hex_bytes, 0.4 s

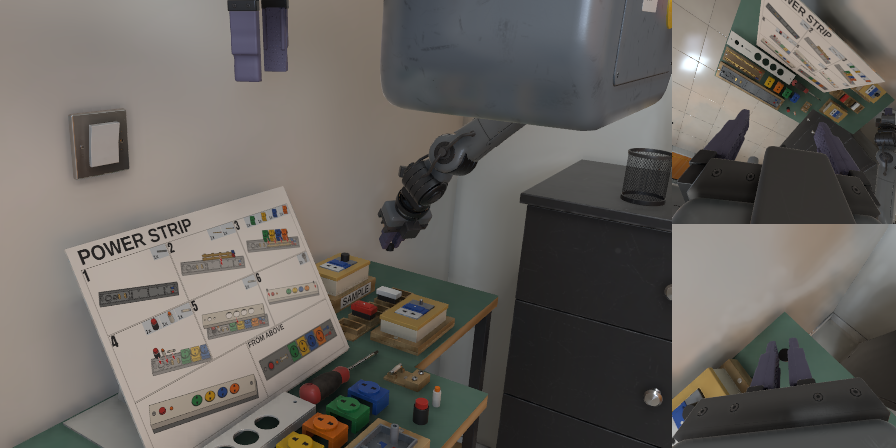R 134 463 1356, -23 77 59, 93 0 36, 17. L -83 60 784, 4 100 3, 20 -3 98, 94. Base. Camera 549, 1 30 95, 100 -4 0

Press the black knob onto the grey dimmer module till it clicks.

65D74E481800800800FFF800800800800800800000800800800
